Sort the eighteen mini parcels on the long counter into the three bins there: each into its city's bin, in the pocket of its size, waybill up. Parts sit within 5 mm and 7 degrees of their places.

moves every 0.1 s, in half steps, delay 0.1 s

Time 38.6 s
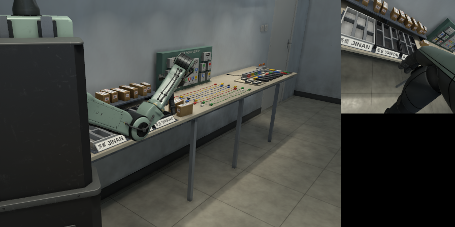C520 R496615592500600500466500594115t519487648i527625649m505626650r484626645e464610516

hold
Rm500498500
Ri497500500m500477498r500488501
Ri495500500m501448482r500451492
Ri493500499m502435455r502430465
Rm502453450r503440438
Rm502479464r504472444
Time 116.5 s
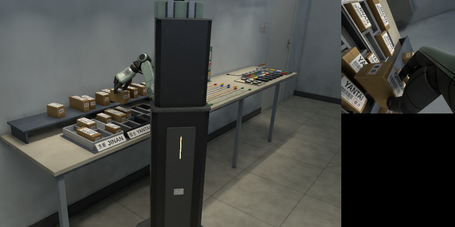C520 R419635726459584535434499424025t519526648i520586650m508554576r487551567e485632666

R563534576
R550552560501500498500
R535566542
R519562522
R508548507
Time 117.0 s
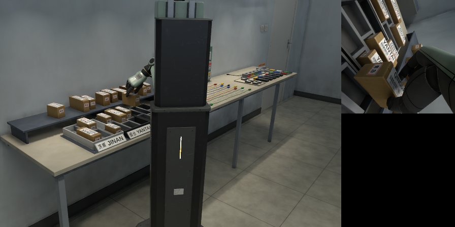C520 R434647744459585534435499424025t519526648i520586650m508554576r487551567e491628674

R500526500501502498500
hold
hold
hold
R501508498499500497500
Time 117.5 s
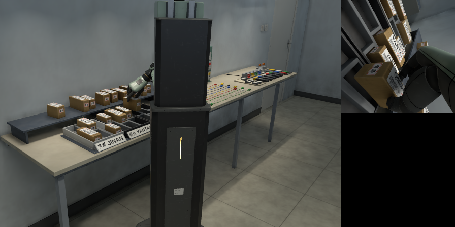C520 R435654745460585534435500424025t519526648i520586650m508554576r487551567e491629672

R501516496497498497500
R501518498
R500518500
R497516501
R497518503
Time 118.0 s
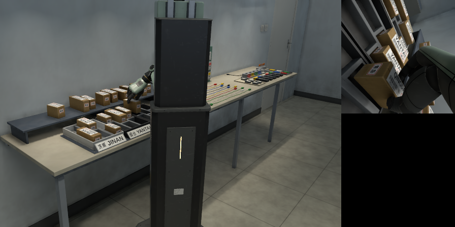C520 R435658745461586533435500424025t519526648i520586650m508554576r487551567e491629672

R500526500504500501500
R504536495504502506500
R507536494506502507500
R507528494505500504500
R504514495503500503500
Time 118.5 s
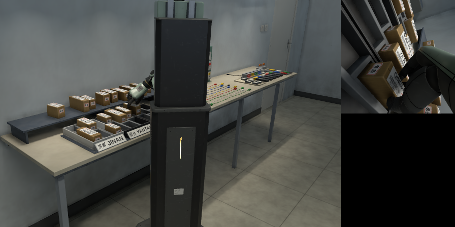C520 R435667744459584536435500424025t519526648i520586650m508554576r487551567e493632667

hold
R500500500
hold
Rt500507499i501493499
Rt500502500i500497500
R500498500t500499500i500501500
hold
R500494500i500501500
R498478499t500499500i500501500
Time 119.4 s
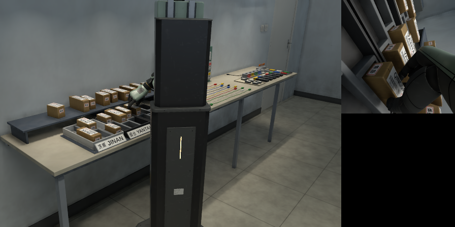C520 R436667744458583537435500424027t519524648i519587650m508554576r487551567e493632667

R494462498t500497500i500503500
R475448486500498500500t500493500i500507500m500499504r500499504
R452442475500496500500t500490500i500510500m500499508r500499506
R430450464500496500500m500498509r500499507
R414464456500494500500t500496500m500500507r500499507
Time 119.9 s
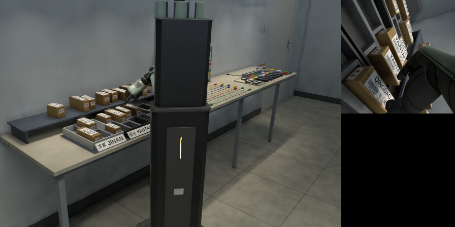C520 R430656741457583536436501423036t519518648i519594650m508553580r487550570e491632667

R407472451499494502500m500500505r500499506
R407476451499496502500m500501504r500499505
R407478451499496502500
R407478451499494502500r500499501
R407478451499494502500
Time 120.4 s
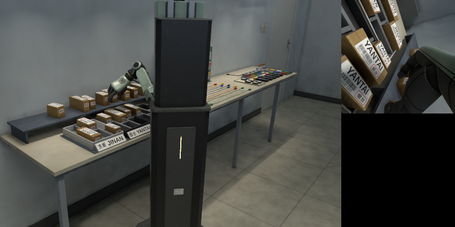C520 R402648727456583534439500420043t519514648i519598650m508553589r487549580e478630665

R409476452499496502500
R409476452501496503500
R408476449501494503500
R407476451499494502500
R407478451499496502500
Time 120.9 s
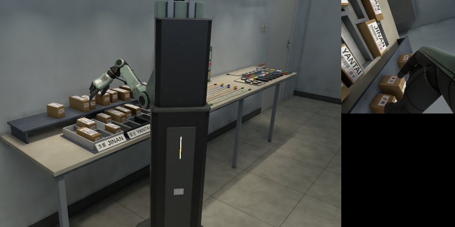C520 R379642715454583533443501418043t519514648i519598650m508553590r487548579e468628664

R409478452499496502500
R409478452499494502500
R407476451
R407476451502496501500
R407478451501494503500
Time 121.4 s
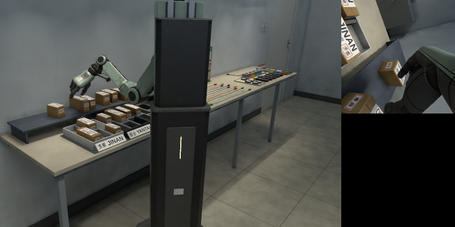C520 R350635700452583530446500416043t519514648i519598650m508553590r487548579e449619662

R409482452499494502500
R420498458499496502500
R432514465
R457528477501498503500
R480534490
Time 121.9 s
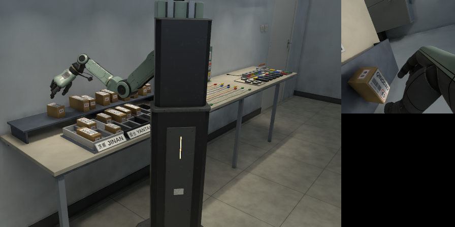C520 R329634689451583528450500414043t519514648i519598650m508553590r487548579e438611660

R496524499
hold
R502500501500500500500
hold
R499502502
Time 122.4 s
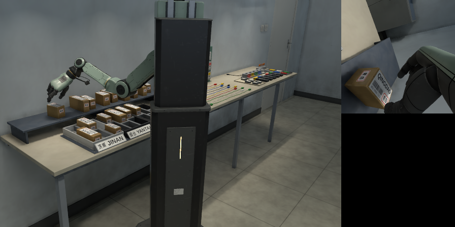C520 R326638688450582528450500413043t519514648i519598650m508553590r487548579e438611659

R499514504
R499528504
R501540503
R501544503
R499538502
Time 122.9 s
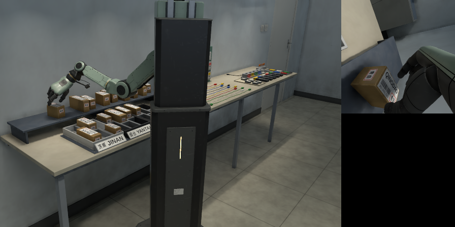C520 R326647689451582528450500413043t519514648i519598650m508553590r487548579e438612658

R500526500
R500514500
hold
hold
hold
hold
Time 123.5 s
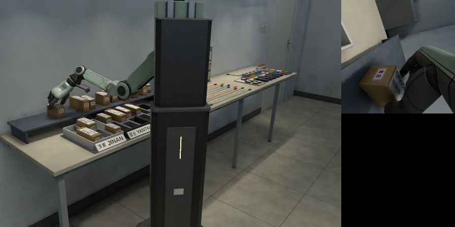C520 R326650689451582528450500413043t519514648i519598650m508553590r487548579e439613658

Rt500502500i500498500
Rt500506500i500495500
hold
Rt500505500i500495500
Rt500499500i500495500
Rt500499500i500499500
Rt501504500i501496500m500500499r500500499
Rt501510499i501493499m500499496r500500497
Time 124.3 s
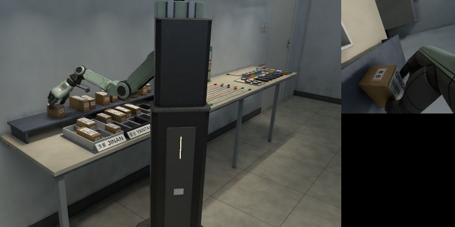C520 R326650689451582528450500413036t519517649i519592650m508553590r487548579e439613658

R502496501t501512499i501491499r500500496
R503486499m500500496
R508474495t500511499i501489499m500500496r500500497
R532472484m500500496r500500497
R558478473500502500500m500500496r500500497
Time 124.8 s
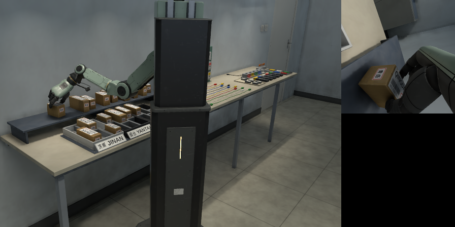C520 R327648688451582528450500413033t520520649i520592650m508552584r487548575e439613658

R580488467500504500500m500500496r500501497
R590494462499504497500m500500496r500501497
R598500469
R602500482499502497500m500501497r500501497
R605502500499504497500
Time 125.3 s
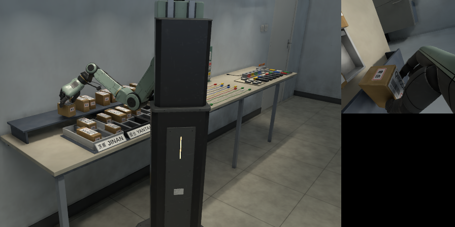C520 R348644680452582530448500415033t520520649i520591650m508552578r487549570e455628650

R605502517
R600502535499502497500m500501499r500502499
R594502551499504497500
R587500564499504497500
R581500572497504497500
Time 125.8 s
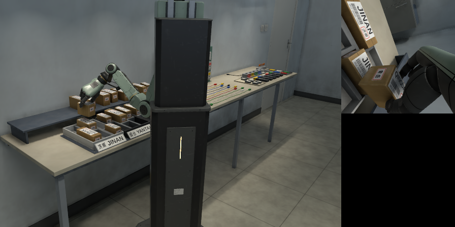C520 R376644685453583531445500416034t520520649i520591650m508554576r487552568e472636647

R575500578
R571502581499504497500
R571502583500504496500
R569500583501504496500
R568498584501504498500
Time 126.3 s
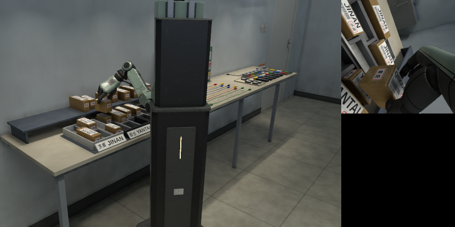C520 R397645706455584531443499418034t520520649i520591650m508554575r487552568e479635654

R568498584499504497500
R571500583499504497500
R569500583501504498500
R570500581501504498500
R570498581499504497500
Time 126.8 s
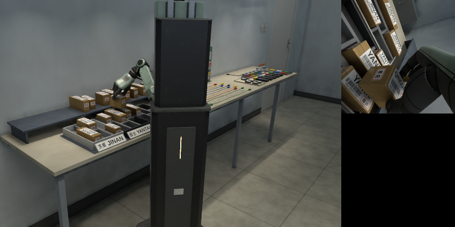C520 R416645729457585531440499420034t520520649i520591650m508554575r487552568e484631666

R569498583499504497500
R569498583501504496500
R568498580501504496500
R568498580499504497500
R568502580499504497500
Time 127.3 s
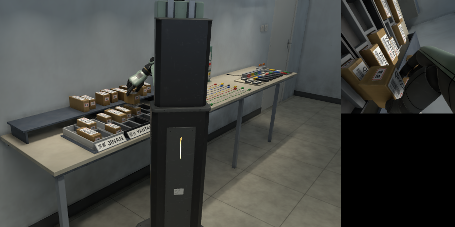C520 R436645752459586532438500422034t520520649i520591650m508554575r487552568e490623681

R568506580501504498500
R560518571501504498500
R548532557501504498500
R529542535
R513540516
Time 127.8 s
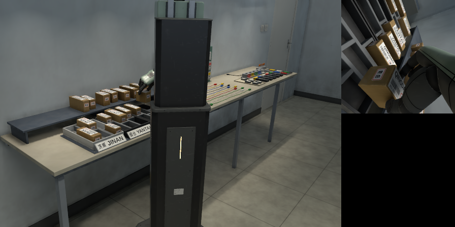C520 R453649772460586532436499423034t520520649i520591650m508554575r487552568e498611695

R503526503
hold
R499500497501502498500
hold
hold
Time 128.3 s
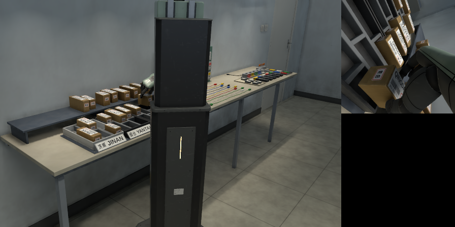C520 R455655774462586533435500424034t520520649i520591650m508554575r487552568e498611696

R499508502499500497500
R499516502495498496500
R497518501
R497518501
R497518503
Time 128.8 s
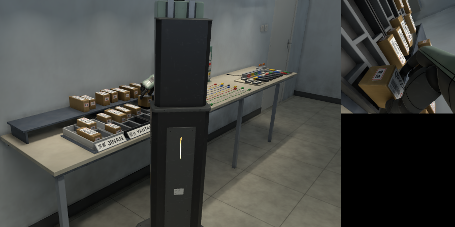C520 R455658774463588530435499424034t520520649i520591650m508554575r487552568e498609697

R497518503
R500526500505500504500
R506534496508502507500
R509534493508500507500
R507528494506500507500
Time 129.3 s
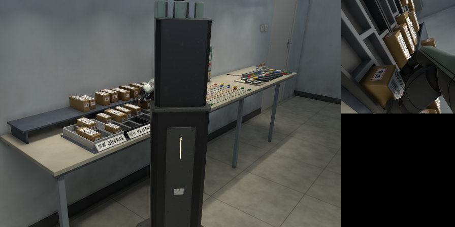C520 R455665774461586533435500424034t520520649i520591650m508554575r487552568e498611696

R504518495
hold
hold
R500498500t501508499i501492499
Rt500503500i500497500
Rt500499500i500501500
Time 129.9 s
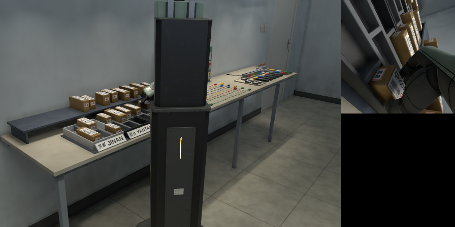C520 R456669773458584535435500424034t520519649i520592650m508554575r487552568e499613694

R500494500
R500476500t500499500i500501500
R498460499500502500500t500499500
R496458499497514497500t500497500i500503500
R492460499495528496500i500504500m500499503r500499502
R488464498493534495500t500498500i500503500m500498508r500498506
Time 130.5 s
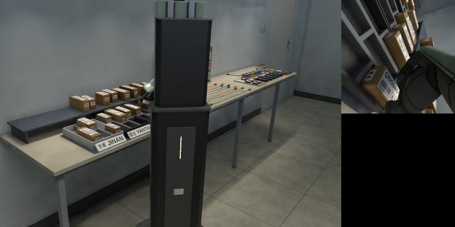C520 R456662774461585536431500427038t519517649i519594650m508554575r487552568e499614692

R486468497491536495500m500498509r500499506
R485472501493536495500m500499508r500499507
R482474502493536495500t500501500m500500506r500499506
R480474501491536496500m500501504r500498505
R477474498491536496500m500501503
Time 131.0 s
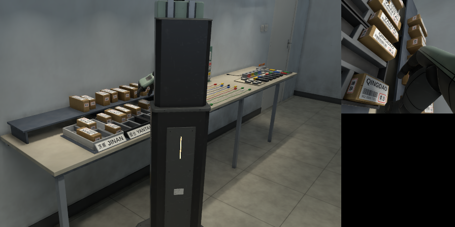C520 R452653774479589541411500455040t519515649i519597650m508552587r487550577e497620685

R475476499493536497500
R474478501492536499500r500500501
R473480502492536499500
R471482502492536499500
R471484502491536501500
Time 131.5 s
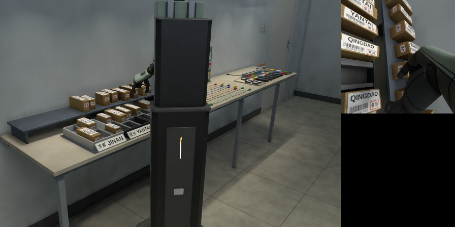C520 R446647774495593537401500488040t519516649i519597650m508553589r487548580e492623682

R471484502491536501500
R470486501491536501500
R469486503491536501500
R470488501490536503500
R470488501492536503500
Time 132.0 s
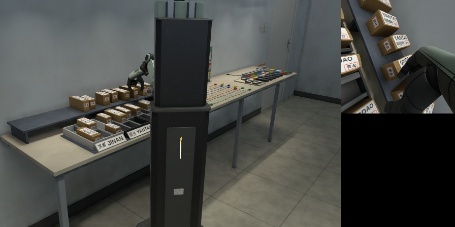C520 R438643774507596527404500527040t519516649i519597650m508553589r487548580e485623680

R470488501492536503500
R470488501492536503500
R471488502492536503500
R471488502493536506500
R469488503493536506500
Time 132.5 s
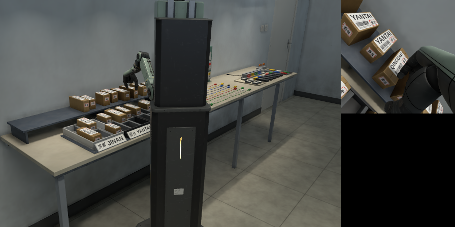C520 R430640774511598515419500559040t519516649i519597650m508553589r487548580e478621680

R471488504493536506500
R471488502495536507500
R472490500495536507500
R472488500495536507500
R471488502495536509500
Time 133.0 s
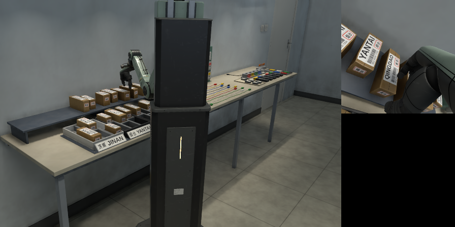C520 R422637774509599506442500581040t519516649i519597650m508553589r487548580e473619681

R473488502496536509500
R474490501497536507500
R472488500497536507500
R472488500496536509500
R472490500498536510500
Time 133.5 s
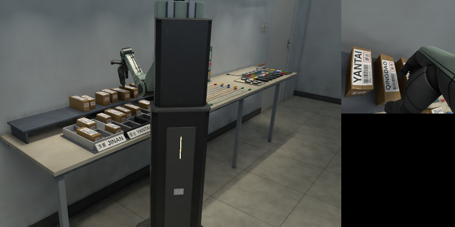C520 R414634775501600500473500596040t519516649i519597650m508553589r487548580e466615681

R472488500501536509500
R472488500501534509500
R472490500499536508500
R473490498501536509500
R473492498503536510500
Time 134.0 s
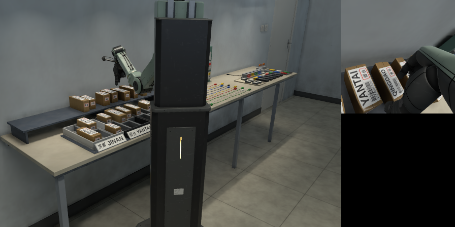C520 R406631775492600500508500600040t519516649i519597650m508553589r487548580e458611681

R470494499503536510500
R472496500502534507500
R475500499502530507500
R477502498503528508500
R480506496504524506500
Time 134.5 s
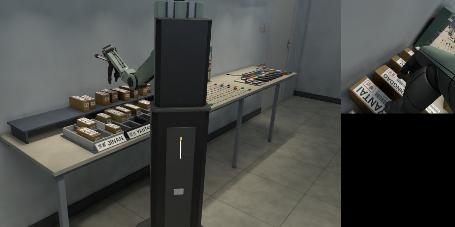C520 R398630775485599506540500592040t519516649i519597650m508553589r487548580e450606681

R483506500503522503500
R486510499503522503500
R487516499502520505500
R489526500501512503500
R490534498
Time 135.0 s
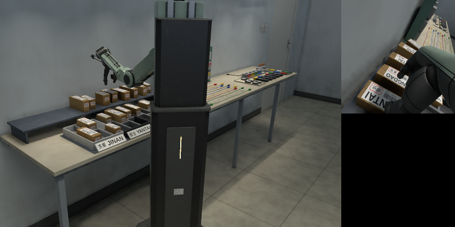C520 R393632775482598513559500580040t519516649i519597650m508553589r487548580e445602680

R494526498
hold
hold
hold
R499514502i500499500
R497530503502500501500
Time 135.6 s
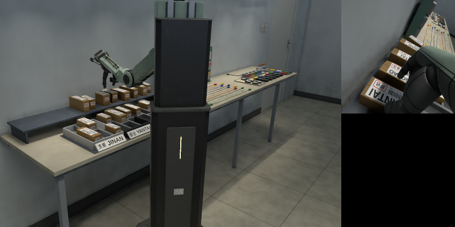C520 R392637775482598513561500580040t519516649i519597650m508553589r487548580e445602680

R497540503
R497542501
R498534499
R500524500
R502514501499502502500
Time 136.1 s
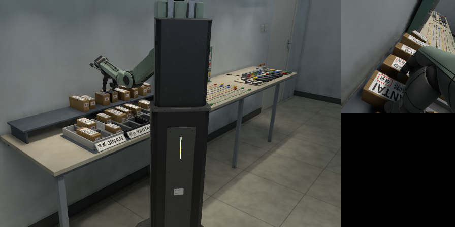C520 R391647775482597514561500580039t519516649i519596650m508553589r487548580e445604679

hold
hold
hold
R499500497t500503500i500496500
Rt500505500i500494500
R499500497501500498500
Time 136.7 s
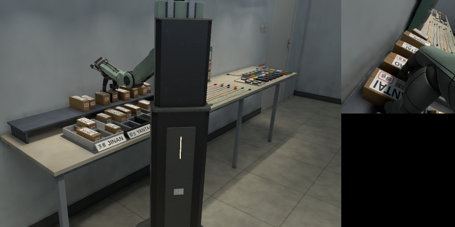C520 R391649775482597514561500579038t519516649i519595650m508553589r487548580e446604679

Rt500501500i500498500
Rt500504500i501495499m500500499r500500499
R500498500t500507499i501491498m500499496r500500496
R501486498t500510499i501489498
R507470494t501510499m500500496r500500496
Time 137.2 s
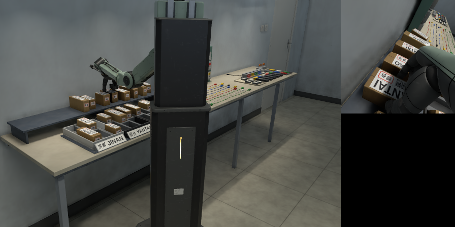C520 R391649775482597514561500579034t519518649i520591650m508553588r487548579e445604679

R523466479t501511499i501490499m500500496r500500497
R542470463m500500496r500500497
R555480453501502503500m500500496r500500497
R563488447m500500496r500501497
R568496441
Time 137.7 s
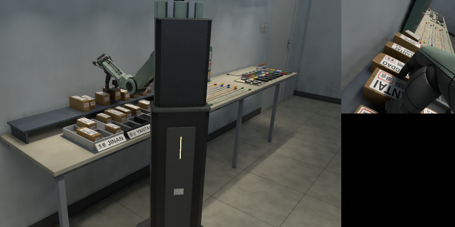C520 R399642767481597515562500579033t519519649i519591650m508552581r487548573e451613673

R572496436500502500500m500500497r500501497
R574498430502502501500
R576498426m500501498r500501497
R572498425500502500500
R569498426
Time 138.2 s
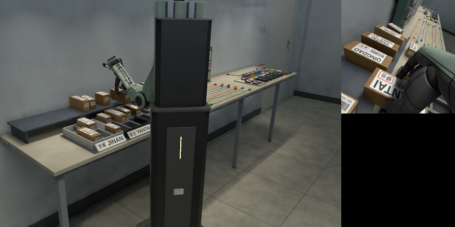C520 R419641749480597517563499578033t519519649i519591650m508553577r487550569e466629659

R568500424500502500500m500501499r499501499
R565498420
R562498417499502502500
R557498413
R555504414500502500500
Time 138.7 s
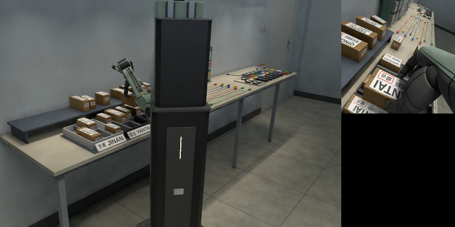C520 R437640727479596518564499577034t519519649i519591650m508554576r486551567e480639642

R550514414
R543532427500502500500
R533550444
R520556465
R510550485
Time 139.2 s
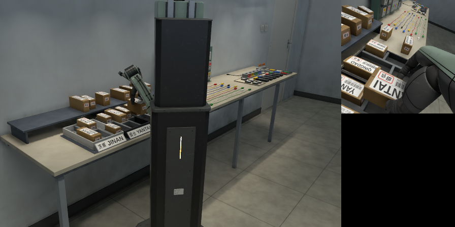C520 R449646706478596520565499576034t519519649i519591650m508554576r486551567e498643624

R503536497
R500516500
hold
hold
R501504498500500504500
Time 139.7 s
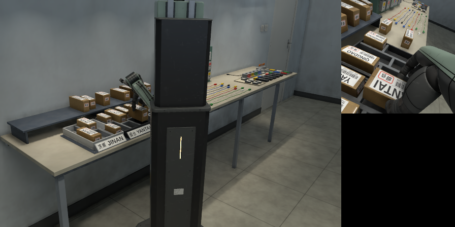C520 R450654704479596519565499576034t519519649i519591650m508554576r486551567e503644620

R500512500502500507500
R502516501
R503516499
R503516497
R504518495
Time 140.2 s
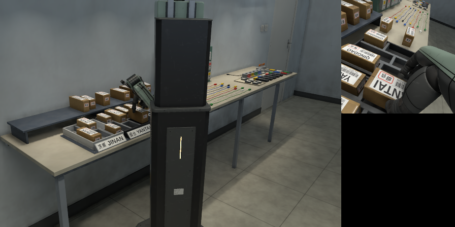C520 R450658704476595520565501576034t519519649i519591650m508554576r486551567e506644618

R501526498497500497500
R497534503496500494500
R493534506496500494500
R494528504495500496500
R497514503
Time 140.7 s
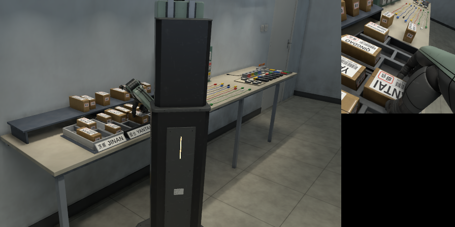C520 R450667704479596517565501576034t519519649i519591650m508554576r486551567e506643617

hold
hold
Rt501508499i501492499
R500498500t500503500i500497500
Rt500499500i500501500
R501494498
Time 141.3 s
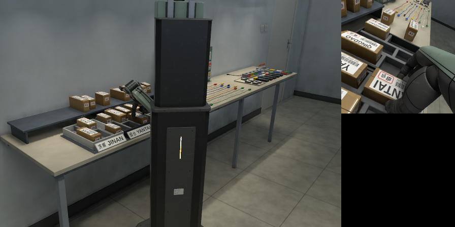C520 R450668705480597516565501576035t519518649i519591650m508554576r486551567e506644618

R500484500t500499500i500501500
R496472500t500499500
R478466507t500497500i500503500
R458464514t500498500m500499503r500499502
R434468521t500499500m500499507r500499506
